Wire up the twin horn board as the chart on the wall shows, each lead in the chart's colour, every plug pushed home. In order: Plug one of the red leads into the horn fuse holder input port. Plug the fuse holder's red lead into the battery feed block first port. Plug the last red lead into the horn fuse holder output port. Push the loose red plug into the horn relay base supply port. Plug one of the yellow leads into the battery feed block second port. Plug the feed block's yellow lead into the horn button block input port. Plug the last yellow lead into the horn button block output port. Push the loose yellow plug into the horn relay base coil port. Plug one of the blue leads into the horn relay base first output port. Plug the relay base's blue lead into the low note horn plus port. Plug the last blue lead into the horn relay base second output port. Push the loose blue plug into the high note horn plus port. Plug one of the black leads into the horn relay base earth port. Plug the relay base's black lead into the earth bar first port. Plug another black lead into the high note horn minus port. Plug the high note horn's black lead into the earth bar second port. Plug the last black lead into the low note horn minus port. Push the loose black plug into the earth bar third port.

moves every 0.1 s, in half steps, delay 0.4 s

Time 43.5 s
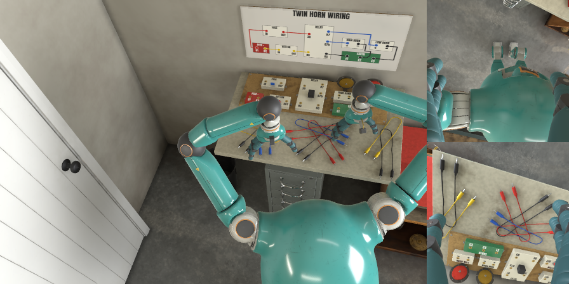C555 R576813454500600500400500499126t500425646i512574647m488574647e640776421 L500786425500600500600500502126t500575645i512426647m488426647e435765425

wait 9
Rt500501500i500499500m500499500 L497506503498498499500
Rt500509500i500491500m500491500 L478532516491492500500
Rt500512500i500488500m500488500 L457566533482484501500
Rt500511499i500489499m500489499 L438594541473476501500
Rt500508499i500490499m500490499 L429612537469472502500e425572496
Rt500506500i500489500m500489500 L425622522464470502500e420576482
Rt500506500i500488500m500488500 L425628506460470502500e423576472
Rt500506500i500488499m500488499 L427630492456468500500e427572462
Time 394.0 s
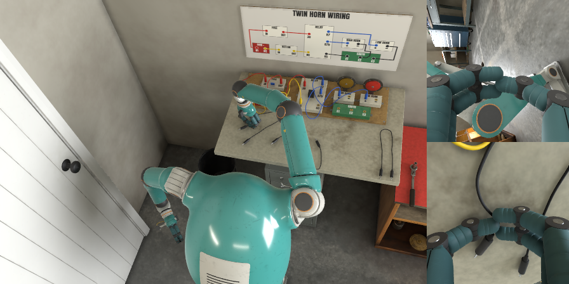C555 R479871520510599492576487437000t500493629i512503631m488504630e518792468 L378973422541537417480593531000t500506629i512497630m488497630e363877465

hold
hold
Rt500504497i500496497m500499499
Rt500498499i500504499m500504500
Rt500491500i500512499m500511501
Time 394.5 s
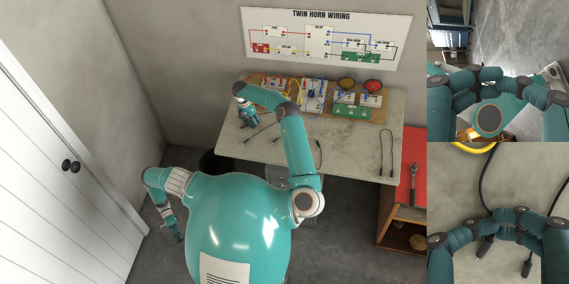C555 R479872520510599492576487437000t500493629i512503631m488504630e518792468 L378973422541537417480593531000t500506629i512497630m488497630e363878465

Rt500489501i500514500m500512501
Rt500491501m500509501
Rt500494501m500505500
Rt500496501
Rt500496501i500501500
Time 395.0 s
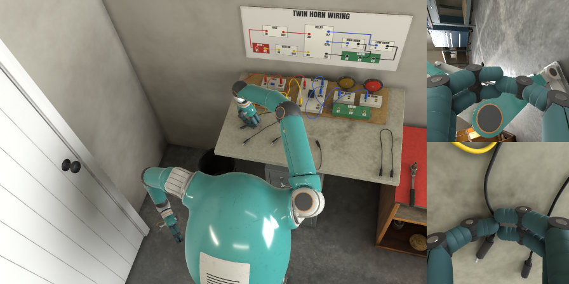C555 R479872520510599492576487437005t500488629i512509630m488511630e518792468 L378973422541537417480593531000t500506629i512497630m488497630e363878465

hold
hold
hold
hold
hold
hold
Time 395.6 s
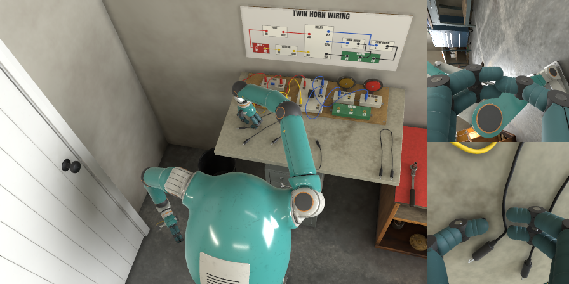C555 R479871520510599492576488437020t500481629i512517631m488518630e518792468 L378973422541537417480593531000t500506629i512497630m488497630e363878465

R497496497501500503500t500499502
R490486487504500506500
R487478481506500507500t500500501e511462485
R485476480508502508500t500501499
R485476480508500508500t500502499
R485476480507500510500
R489482484506500507500
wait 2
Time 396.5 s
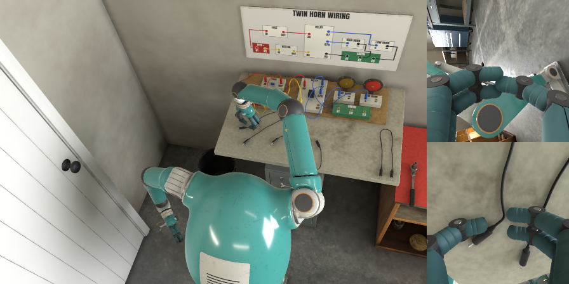C555 R476867516504600497577495436020t500480630i512517631m488518630e522784465 L378973421541537417480593531000t500506629i512497630m488497630e363878465

hold
R500500500
hold
hold
hold
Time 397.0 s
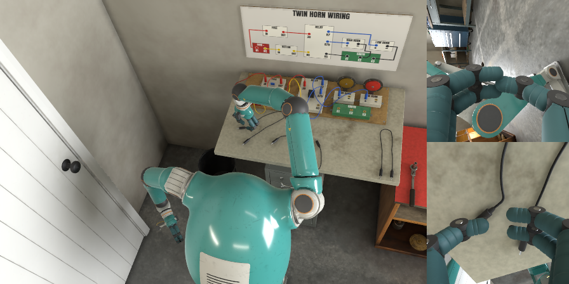C555 R474864514500600500577500436019t500481630i512517631m488518630e524780463 L378973422541537417480593531000t500506629i512497630m488497630e363878465

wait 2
R497488501500514500500
R495476502500530500500
R494474504500544500500
R494484504500554500500
R491490505500558500500e489498500
R489496504500560500500e491502500
R492506503500560500500e488504501
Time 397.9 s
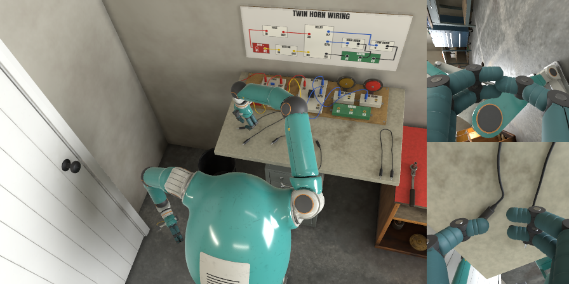C555 R474860514500600500563500422019t500481630i512517631m488518630e522778462 L378973422541537417480593531000t500506629i512497630m488497630e363877465

R492514503501556498500e492510503
R492522503501546498500e497516507
R497528503500532500500e497514507
R499520502500518500500
hold
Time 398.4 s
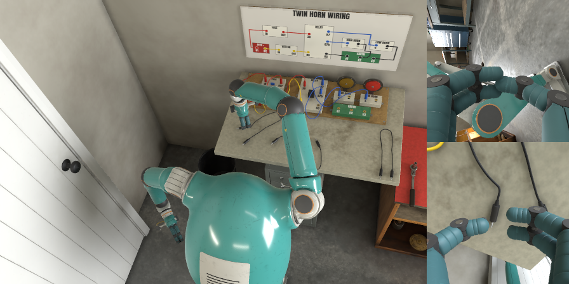C555 R471860515500600500514500401019t500481630i512517631m488518630e519779463 L378973422541537417480593531000t500506629i512497630m488497630e363878465

hold
hold
hold
hold
hold
hold
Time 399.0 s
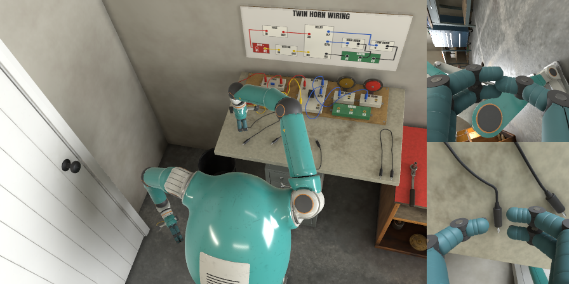C555 R471864515501600499498499400019t500481630i512517631m488518630e518781464 L378973422541537417480593531000t500506629i512497630m488497630e363878465

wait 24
R499518497502500501500
R499536497
R499540497
R500530500
R500520500
R500512500
hold
hold
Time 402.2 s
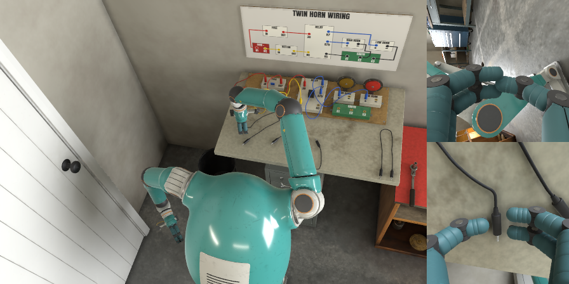C555 R471871515500600500498500400019t500481630i512517631m488518630e518784465 L378973422541537417480593531000t500506629i512497630m488497630e363878465

Rt500502500i500498500m500498500
R500508500t500504500i500495500m500496500
Rm500496501
Rt500503501i500496501m500496501
Rt500503501i500496501m500496501
Ri500496501m500496501
Rt500498500i500495500m500496500
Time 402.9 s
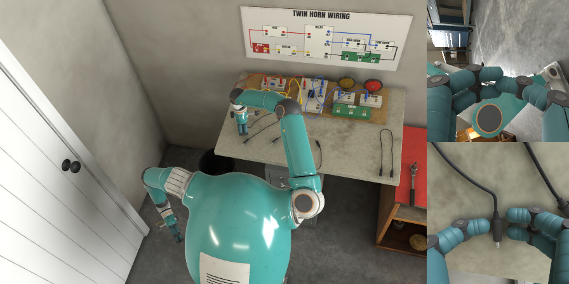C555 R471872515500600501498501400014t500484629i512514630m488515630e518784465 L378973421541537417480593531000t500506629i512497630m488497630e363878465

Rt500500499i500500499m500500499
Rt500502498i500499499m500499499
Rt500504499
hold
Ri500498500
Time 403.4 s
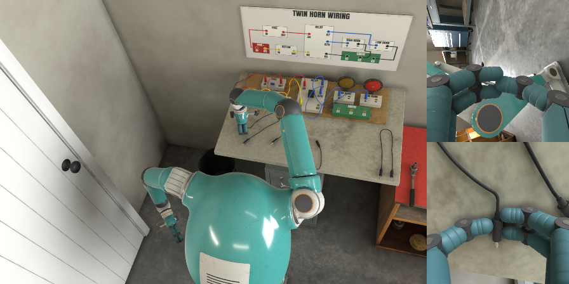C555 R471872515500600500498500400008t500485629i512510630m488511630e518784465 L378973421541537417480593531000t500506629i512497630m488497630e363878465

Rm500498500
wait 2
R500500500
R500490500
R500478500
R500470500
R500478500
hold
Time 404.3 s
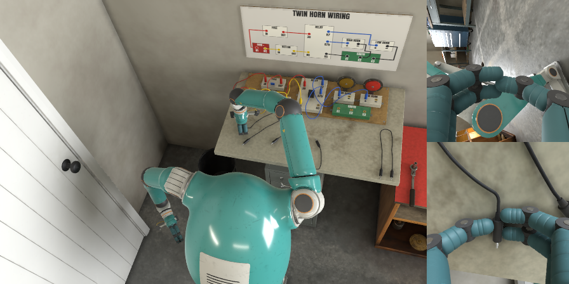C555 R471872515500600500498500400007t500487629i512511630m488511630e518784465 L378973422541537417480593531000t500506629i512497630m488497630e363878465

hold
hold
R524478504504488502500
R550460507507472503500t500503499i500496499m500497499
R564460508510452502500
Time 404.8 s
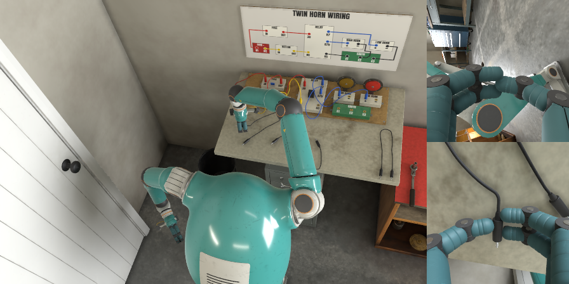C555 R471867515500600500498500400007t500487629i512511630m488511630e519782464 L378973422541537417480593531000t500506629i512497630m488497630e363878465

R564472508513436499500m500496499
R560480509514428498500t500504498i500496498
R558482508514428498500e567490481
R555484509515428496500t500505498m500496498e565494481
R558484508516426494500t500506497i500495498m500495498e568498480
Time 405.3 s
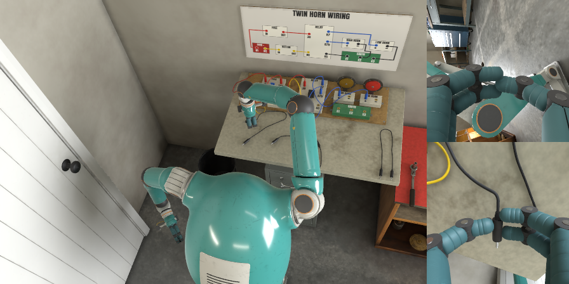C555 R482860517498600508531508405006t500487629i512510631m488511630e532777461 L378973422541537417480593531000t500506629i512497630m488497630e363878465

R555486509517426492500i500495497e566502479
R553488508517428492500
R551488507519430491500t500506497i500494497m500495497
R551490507520432489500
R551490507520434489500
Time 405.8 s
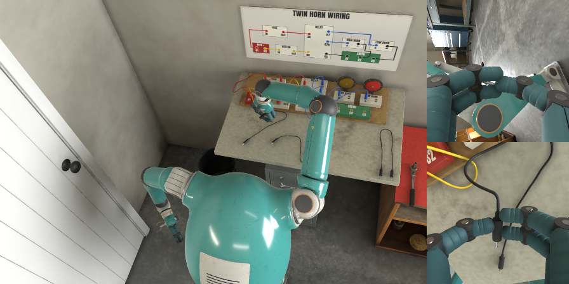C555 R498855520493598520583516447005t500488629i512510631m488511631e550776456 L378973422541537417480593531000t500506629i512497630m488497630e363878465

R553490508523434488500
R557488510527432488500e565516461
R560490509529434489500e567520457
R560490509533438490500e567524453
R560490509534442491500
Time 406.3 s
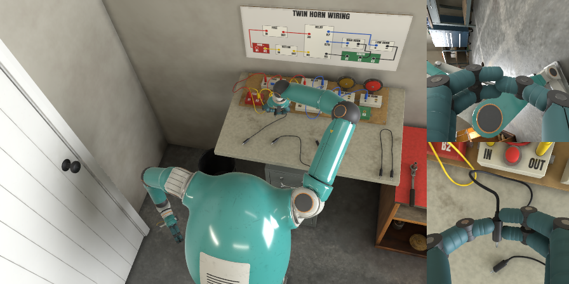C555 R511852522486594532599511509005t500488629i512509630m488510630e568779449 L378973422541537417480593531000t500506629i512497630m488497630e363878465

R568490510537448495500
R575490513541456501500
R579492515538476517500
R577492514533496534500
R572492514524512545500
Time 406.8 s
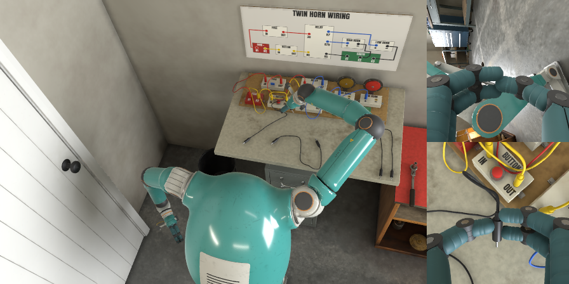C555 R527849525471582549579491561005t500488629i512509630m488510630e586787436 L378973422541537417480593531000t500506629i512497630m488497630e363878465

R567494516518520549500
R558498517519524546500
R554502517527528538500
R540506513534530517500
R524510510537530496500
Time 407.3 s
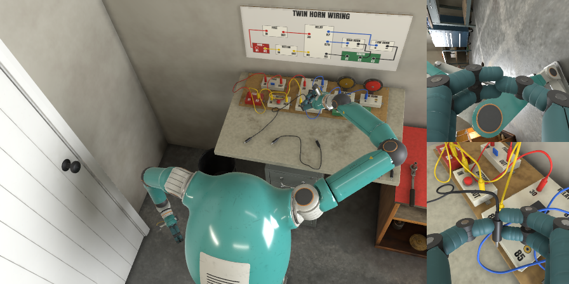C555 R547846530451554568580498560005t500488629i512509630m488510630e600803420 L378973422541537417480593531000t500506629i512497630m488497630e363878465

R506506507533528488500e487458514
R499508506528526486500e485464524
R504516506517526490500e484478530
R504516506508520506500
R500514504502512516500
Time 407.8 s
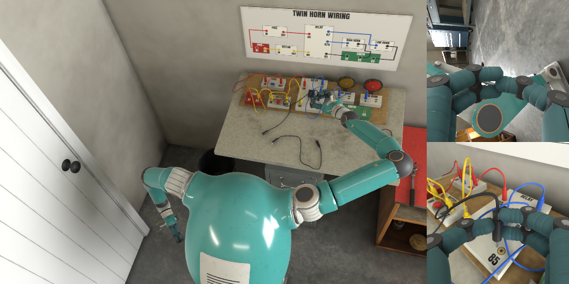C555 R556846534465525590593494537005t500488629i512509630m488510630e602805416 L378973422541537417480593531000t500506629i512497630m488497630e363877465

R499508502
hold
hold
hold
hold
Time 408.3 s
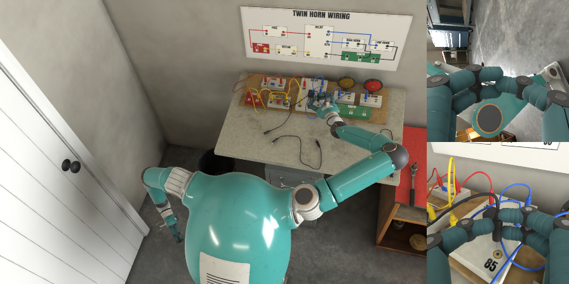C555 R557850535479517596597495522005t500488629i512509630m488510630e600804420 L378973422541537417480593531000t500506629i512497630m488497630e363878465

hold
R503508497499500502500
R506518496t500505497i500496498m500496498
R504520500499500502500
R500516504t500505498
R498512505t500504498
R498510504
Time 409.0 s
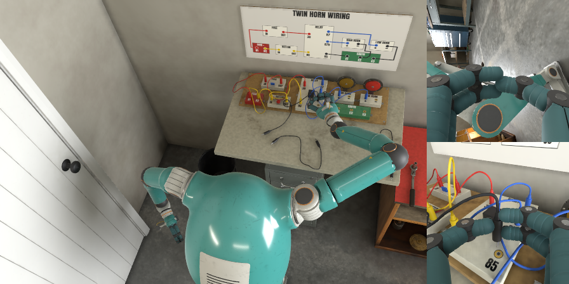C555 R558851535479518596597495522005t500488629i512509630m488510630e600805420 L378973422541537417480593531000t500506629i512497630m488497630e363878465

R501506498
R501502494
R500502491
R501502492
R502502490i500497499m500497499
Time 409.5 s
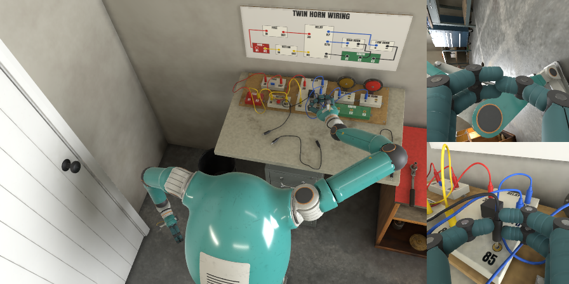C555 R558855535479518596597496522005t500487629i512509631m488510630e600807421 L378973422541537417480593531000t500506629i512497630m488497630e363878465

R501502492t500503499m500498499
R502502495
hold
hold
hold
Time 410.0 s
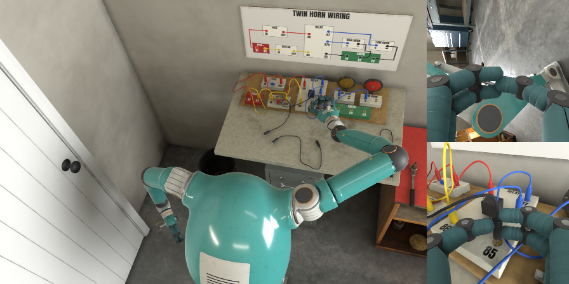C555 R558855533479517596597496522005t500487629i512509631m488510631e601807420 L378973422541537417480593531000t500506629i512497630m488497630e363878465

R500506500501500498500
R500512500t500506497i500495498m500495498
R500518500499500497500t500510494i500492496m500492496
R500520500t500514491i500489493m500489494
R500522500t500515490i500487493m500488493
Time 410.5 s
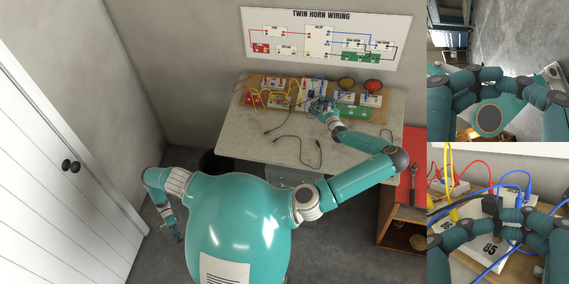C555 R558855533479518596597496522005t500487630i512509631m488510630e601807420 L378973422541537417480593531000t500506629i512497630m488497630e363878465

R501526498496500500500t500516489i500487492m500487492
R501528498
R501528498496500500500i500486492m500486492
R502530496
R502526496
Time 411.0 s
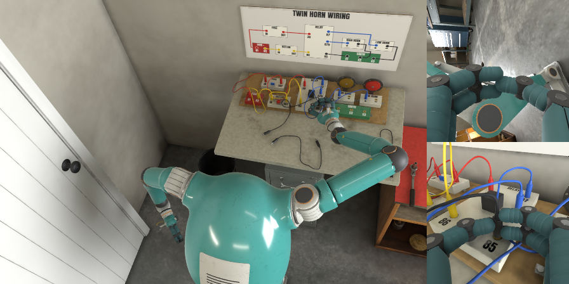C555 R558858533479517596597494522004t500488630i512509631m488510631e601808421 L378973421541537417480593531000t500506629i512497630m488497630e363878465

R502514496
R501502498498500499500
R501500498
R501500498502500501500
hold
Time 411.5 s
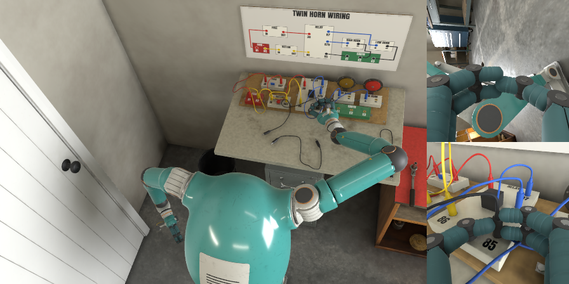C555 R558858533479518596597494522004t500488630i512509631m488510631e601808421 L378973421541537417480593531000t500506629i512497630m488497630e363878465

hold
hold
hold
hold
hold
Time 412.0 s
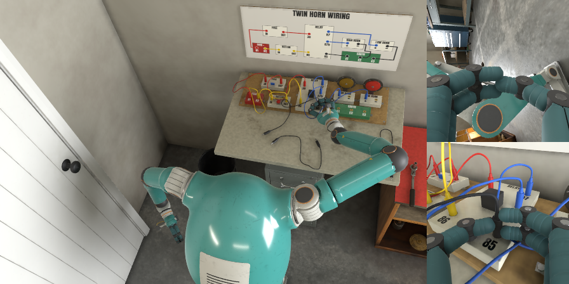C555 R558858533479518596597494522004t500488630i512509631m488510631e601808421 L378973422541537417480593531000t500506629i512497630m488497630e363878465

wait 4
Ri500487492m500487492
Rt500509493i500493495m500493495
Rt500499498i500503498m500502498
Rt500494500i500508500m500507500
R501500498t500493500i500509500m500508500
Rt500494501m500508501
Rt500497500i500503500
Rm500502500
Rt500501500m500499500
Rt500501500i500499500
hold
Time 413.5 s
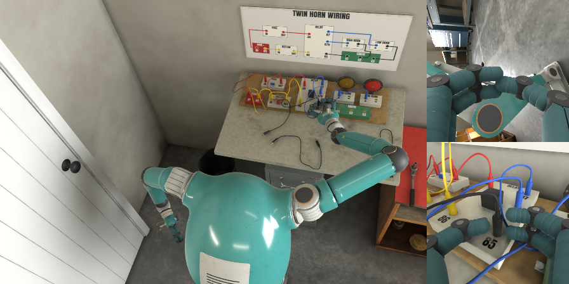C555 R558858533479518596597494522020t500481630i512518630m488518630e601808420 L378973422541537417480593531000t500506629i512497630m488497630e363878465

hold
R500498500
R500490496
R503482488
R504472480
R502466475498498504500
R496464479493490512500
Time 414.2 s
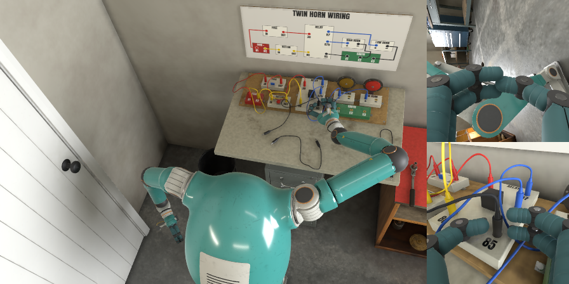C555 R558857533479518596597494522019t500482629i512517630m488518631e601808420 L378973422541537417480593531000t500506629i512497630m488497630e363878465

R492472483485484520500
R486482492477480523500
R481490498472480525500
R476494500465482526500
R468496499456486525500e497502516
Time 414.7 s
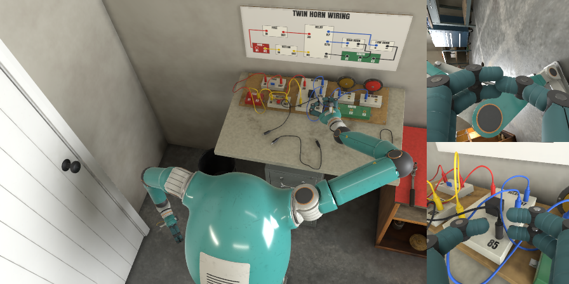C555 R558849528474520594596501527019t500482629i512517630m488518631e603804411 L378973422541537417480593531000t500506629i512497630m488497630e363878465

R458498497449490521500e486476531
R454502495444496517500
R449502493444502513500
R447502492444510508500
R445506491444516504500
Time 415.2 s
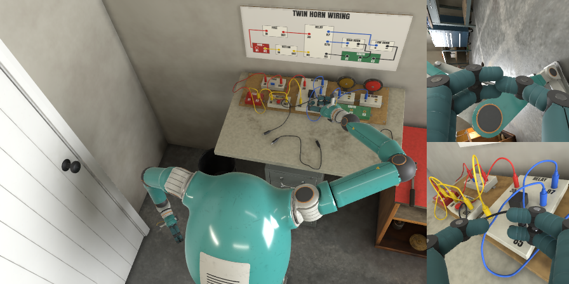C555 R551847526453539579587533536019t500482629i512517630m488518631e603804413 L378973422541537417480593531000t500506629i512497630m488497630e363878465

R442508488445522500500
R441510485449526497500e440434557
R442510483450530493500
R440510482451534492500
R438514482454540491500e429462556
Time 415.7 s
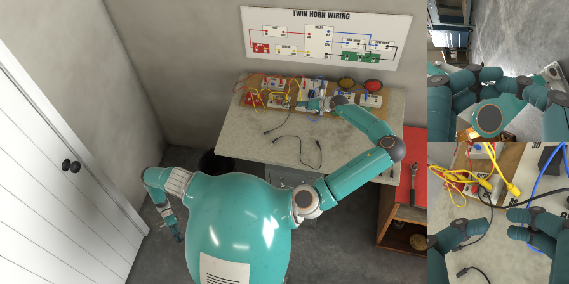C555 R536849524452570554585552507019t500482629i512517630m488518631e593790427 L378973422541537417480593531000t500506629i512497630m488497630e363877465

R437514479457544488500e432478555
R436516476460546487500e428482554
R436518476464548487500e421480550
R435518474467550486500e422488549
R438524473470554484500e419494545
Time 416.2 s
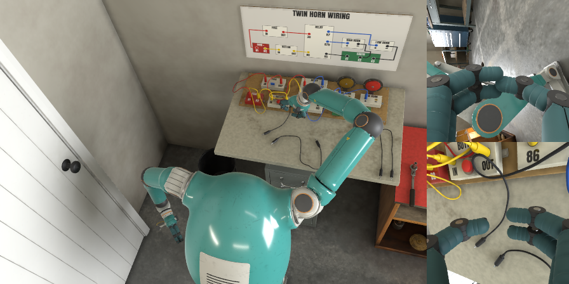C555 R521853518471591530582540460019t500482629i512517630m488518631e574777442 L378973422541537417480593531000t500506629i512497630m488497630e363878465

R442526472474556484500e420496539
R451526476482552486500e435506533
R462526481488542488500e454512526
R479522489492526494500e470510518
hold
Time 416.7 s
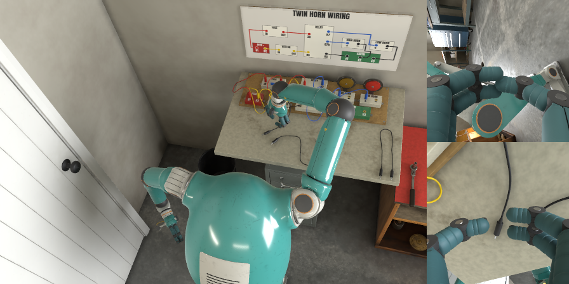C555 R504859510492599507557510418019t500482629i512517630m488518631e553774454 L378973422541537417480593531000t500506629i512497630m488497630e363878465

R498502499500502500500
hold
R500500500
hold
hold
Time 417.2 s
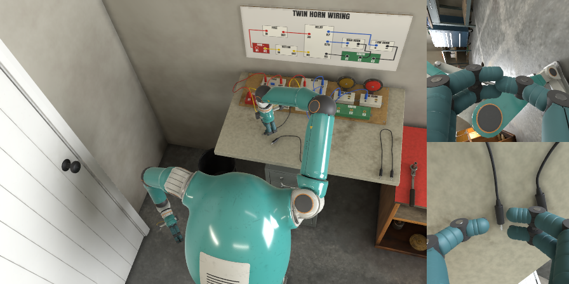C555 R498864507500600499534499406019t500482629i512517630m488518631e546776458 L378973422541537417480593531000t500506629i512497630m488497630e363878465

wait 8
R503522499500492500500
R505540498502486501500
R505542498
R503528499500496500500
R499520497
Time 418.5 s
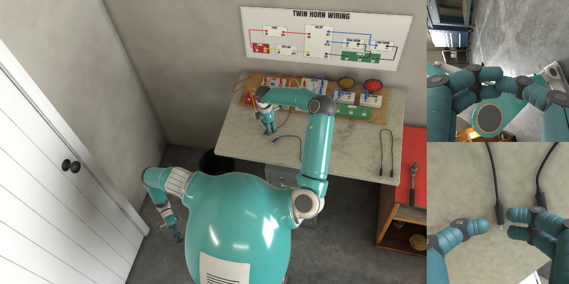C555 R498865507500600500536500407019t500482629i512517630m488518631e546777458 L378973422541537417480593531000t500506629i512497630m488497630e363878465

R498512499
R500508500
R500508500t500499501
Ri500501501
hold
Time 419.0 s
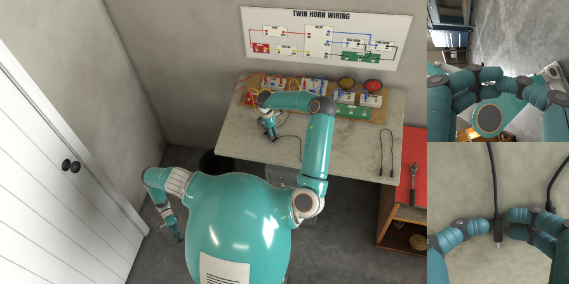C555 R499872506500600500540500408018t500482629i512517630m488518630e547780460 L378973422541537417480593531000t500506629i512497630m488497630e363878465

Rm500500501
Rt500504501i500496501m500496501
hold
Ri500495500m500496500
Rt500503500i500495500m500495500
Ri500495500
Rt500503501i500496501m500496501
Rt500499500i500501500m500501500
Rt500501499i500500499m500499499
Rt500502498i500498499m500498499
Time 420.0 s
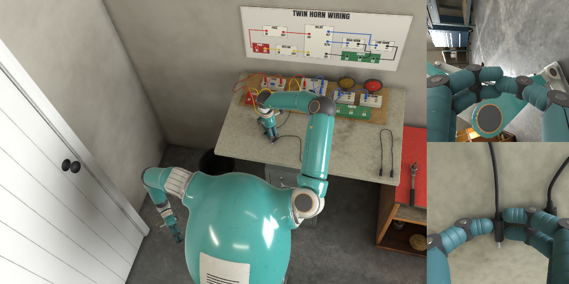C555 R498872506500600500540500408009t500486629i512512630m488513630e547780460 L378973421541537417480593531000t500506629i512497630m488497630e363878465

Ri500498500m500498500
hold
hold
hold
hold
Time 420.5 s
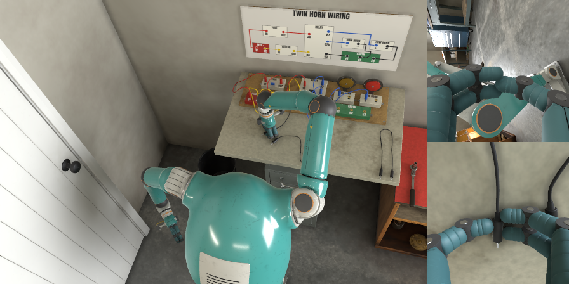C555 R499872506500600500540500408007t500487628i512510629m488512629e547780460 L378973422541537417480593531000t500506629i512497630m488497630e363878465

R500504500
R500496500
R500484500
R500472500
R500472500t500502500
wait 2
Ri500498499m500498499
R500500500
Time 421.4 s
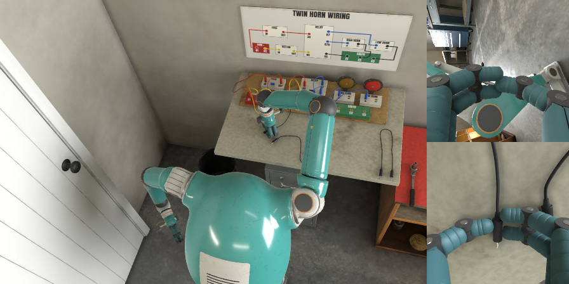C555 R499868506500600500540500408007t500487628i512510630m488511630e547778459 L378973422541537417480593531000t500506629i512497630m488497630e363878465

hold
R508488501498496499500t500504499i500497499m500497499
R524464504496486498500t500504498i500496498
R544448509495470498500m500496499
R563448510494452493500t500504498
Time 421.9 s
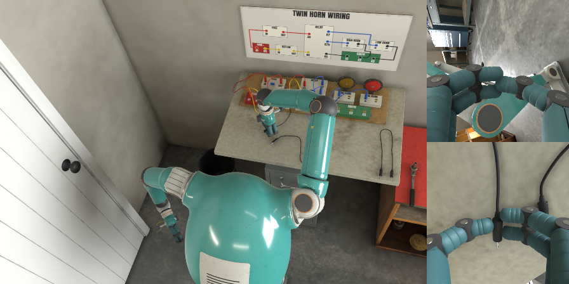C555 R499867506500600500540500408007t500487629i512510630m488511630e547778459 L378973422541537417480593531000t500506629i512497630m488497630e363878465

R573456512495438491500
R573460512501434492500e542494475
R576466511509432495500e553490464
R574470511516434498500e562494458
R571476512520438500500e570500450
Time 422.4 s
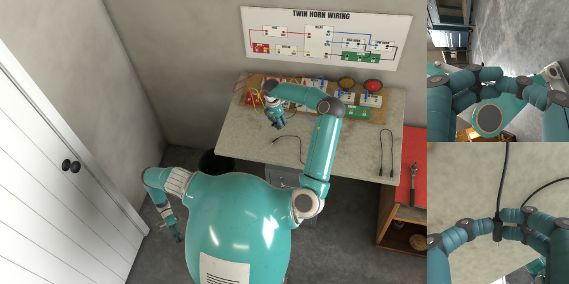C555 R511856508505600497568494427006t500487629i512510630m488511630e555777455 L378973422541537417480593531000t500506629i512497630m488497630e363878465

R569480511523440502500
R568480510528442506500
R568484510529446508500
R567486512531450509500t500505497i500495498m500495498
R564490513531456509500t500506497
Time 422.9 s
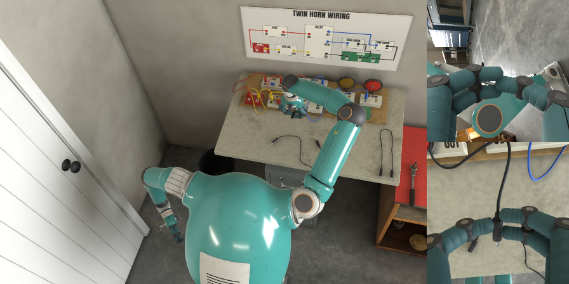C555 R531848512504599516597500477006t500487629i512510630m488511631e572777443 L378973422541537417480593531000t500506629i512497630m488497630e363878465

R562492512534460513500i500495498
R562494512536462513500i500495498
R566496514539466515500m500495497
R567498516541472516500i500494497
R565502516543482517500t500506496m500494497
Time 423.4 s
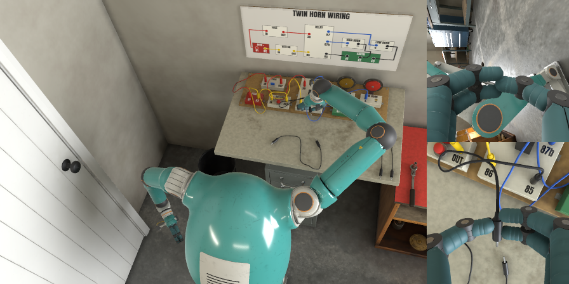C555 R548844516483589541597509522005t500488629i512509630m488510631e592786425 L378973422541537417480593531000t500506629i512497630m488497630e363878465

R563506517546490516500
R556508516546500514500
R550510515547510512500
R542512514544520509500
R536514513540528504500
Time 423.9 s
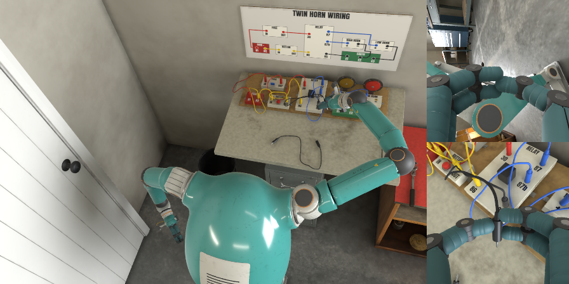C555 R565843521460564566589508545005t500488629i512509630m488510630e602799409 L378973422541537417480593531000t500506629i512497630m488497630e363878465

R525516513536530503500
R517516512531532503500e502508501
R511516509525530502500
R509518508518524499500
R506516507512514499500
